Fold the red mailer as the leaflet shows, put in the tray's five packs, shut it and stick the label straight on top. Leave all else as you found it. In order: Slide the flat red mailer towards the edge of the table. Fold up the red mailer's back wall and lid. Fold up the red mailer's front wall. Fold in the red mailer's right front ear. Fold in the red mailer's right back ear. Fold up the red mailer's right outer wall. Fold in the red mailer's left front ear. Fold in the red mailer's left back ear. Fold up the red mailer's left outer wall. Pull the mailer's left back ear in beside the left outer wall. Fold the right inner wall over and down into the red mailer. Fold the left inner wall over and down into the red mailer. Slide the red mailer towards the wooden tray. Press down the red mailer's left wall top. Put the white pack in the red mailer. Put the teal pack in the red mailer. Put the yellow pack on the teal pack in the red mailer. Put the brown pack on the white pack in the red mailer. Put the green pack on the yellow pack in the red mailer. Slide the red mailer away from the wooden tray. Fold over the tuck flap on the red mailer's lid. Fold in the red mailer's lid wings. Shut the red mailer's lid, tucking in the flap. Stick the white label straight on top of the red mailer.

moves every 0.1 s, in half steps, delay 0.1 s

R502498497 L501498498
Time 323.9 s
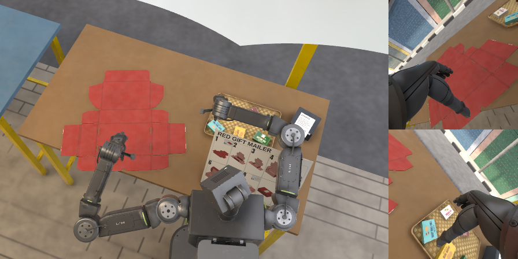C563 R542887478500600500508500600081t513490603i518589604m503589605r489590602l476588586e610844422 L442886428500600500493500400081t513510603i518411604m503410605r489410602l476412586e417874342

E492501
E471502
E440504
E406507
E376509
L503498497 E355511
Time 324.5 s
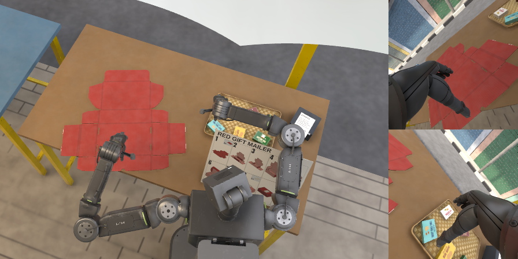C563 R542887477500600500508500600081t513490603i518589604m503589605r489590602l476588586e610844422 L442886428500600500493500400081t513510603i518411604m503410605r489410602l476412586e417874342

E344512
E345512
E357511
E380509
E412507
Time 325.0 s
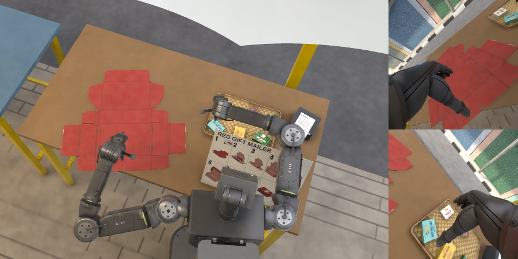C563 R542887477500600500508500600081t513490603i518589604m503589605r489590602l476588586e610844422 L442886428500600500493500400081t513510603i518411604m503410605r489410602l476412586e417874342

E447504
hold
hold
hold
hold
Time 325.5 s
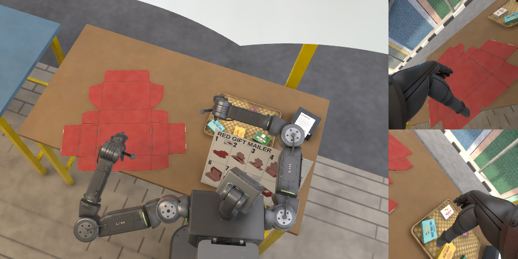C563 R542887477500600500508500600081t513490603i518589604m503589605r489590602l476588586e610844422 L442886428500600500493500400081t513510603i518411604m503410605r489410602l476412586e417874342

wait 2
R502498499
R502492499e498494501 L502490499e500492500
R502478499e498480501 L502478499e500480500
R502462499e498464501 L502462499e500462500
R503448497e497450500 L502448496e500448500
R502436496e497444500 L502436496e498444504
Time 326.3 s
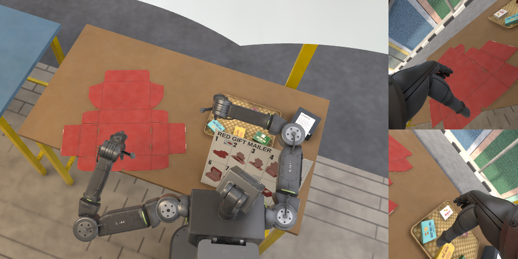C563 R542884478500600500507500600081t513490603i518589604m503589605r489590602l476588586e610842422 L442883428500600500493500400081t513510603i518411604m503410605r489410602l476412586e417872342

R502432496e497440500 L502430496e498442507
R502432499e497442500 L502432499e498442507
R502442499e497446500 L502442499e500444503
R502448499e498448501 L502448499e498448501
R502446496e498446501 L503446497e500446500
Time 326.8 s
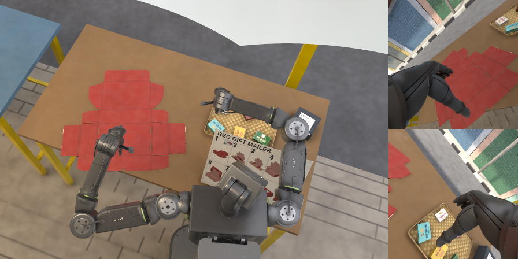C563 R542870478500600500507500600081t513490603i518589604m503589605r489590602l476588586e610829422 L442869428500600500492500400081t513510603i518411604m503410605r489410602l476412586e417859343

R502442496e498444501 L503442497e500444500
R503442497e498444501 L502440496e500442500
R503442497e498444501 L502440496e500442500
R503442497e498444501 L500442497e500442500
R502444499e498444501 L502444499e500444500
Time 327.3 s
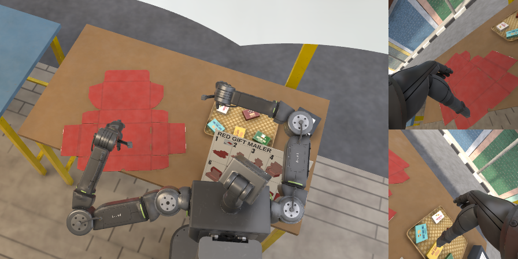C563 R542859478500600500508500600081t513490603i518589604m503589605r489590602l476588586e610817422 L442857428500600500493500400081t513510603i518411604m503410605r489410602l476412586e417847343

R502452499e498448501 L502452499e500444497
R502466499e498460501 L503464497e502456496
R502482496 Le500474497
hold
hold
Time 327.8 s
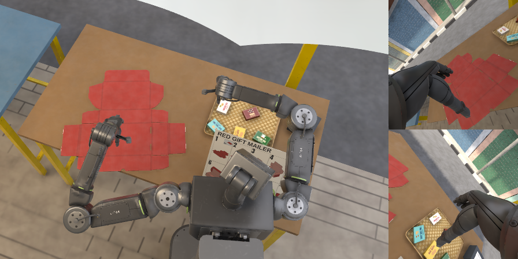C563 R542850478500600500507500600081t513490603i518589604m503589605r489590602l476588586e610807422 L442848428500600500492500400081t513510603i518411604m503410605r489410602l476412586e417837342

hold
hold
R503496497
B500503499
B499508498
B498514497
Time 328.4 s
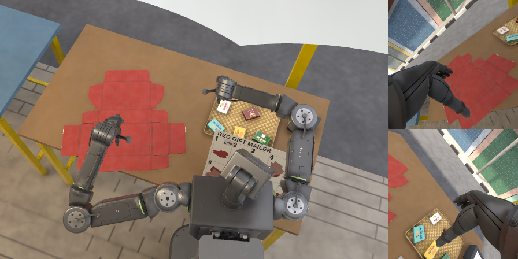C563 R542850478500600500508500600081t513490603i518589604m503589605r489590602l476588586e610807422 L442848428500600500492500400081t513510603i518411604m503410605r489410602l476412586e417837342

B497521496
B497527495
B496532494
B496537493
B495543492
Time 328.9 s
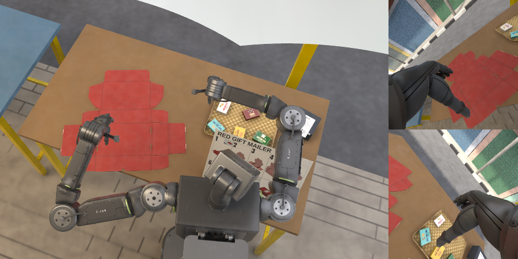C563 R531850477500600500509500600081t513490603i518589604m503589605r489590602l476588586e600807420 L430848429500600500491500400081t513510603i518411604m503410605r489410602l476412586e406837343

B494547491
B494551490
B494555489
B494559488
B493561488
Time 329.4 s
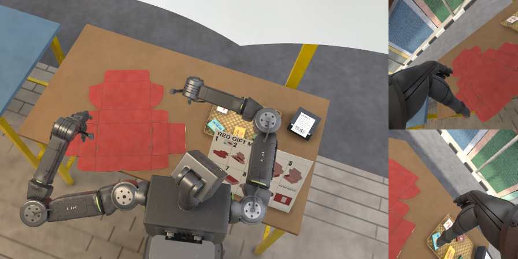C563 R510849476500600500513500599081t513490603i518589604m503589605r489590602l476588586e578807418 L408848433500600500487500401081t513510603i518411604m503410605r489410602l476412586e381837347

B493563487
B493565487
B492566487
B492566487
B492566487
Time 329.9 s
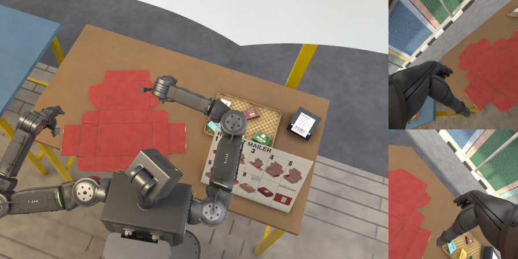C563 R483850477500600500517500598081t513490603i518589604m503589605r489590602l476588586e549807415 L379848438500600500483500402081t513510603i518411604m503410605r489410602l476412586e349837354

B493565487
B493564487
B493562488
B493560488
B494556489
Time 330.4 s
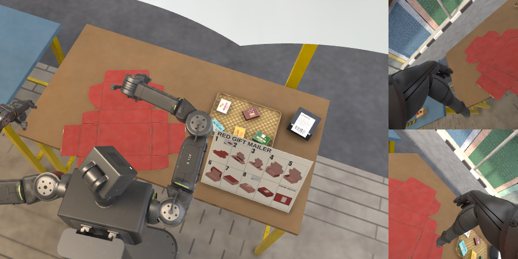C563 R457850479500600500522500598081t513490603i518589604m503589605r489590602l476588586e519807414 L351848445500600500478500402081t513510603i518411604m503410605r489410602l476412586e317837362

B494553490
B494549491
B495545491
B495540492
B496534493
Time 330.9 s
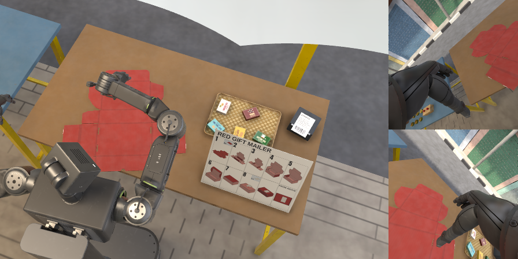C563 R436849481500600500525500597081t513490603i518589604m503589605r489590602l476588586e495807414 L329848450500600500475500403081t513510603i518411604m503410605r489410602l476412586e291837369

B497529494
B498523495
B498517497
B498511498
hold
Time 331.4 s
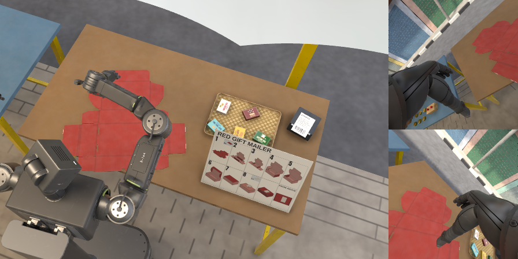C563 R426850483500600500527500596081t513490603i518589604m503589605r489590602l476588586e483807414 L318848454500600500473500404081t513510603i518411604m503410605r489410602l476412586e277837374

hold
hold
hold
hold
hold
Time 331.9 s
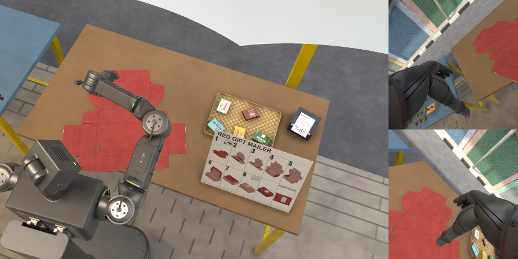C563 R426850482500600500527500596081t513490603i518589604m503589605r489590602l476588586e481807414 L318848454500600500473500404081t513510603i518411604m503410605r489410602l476412586e276837374

hold
hold
hold
hold
hold
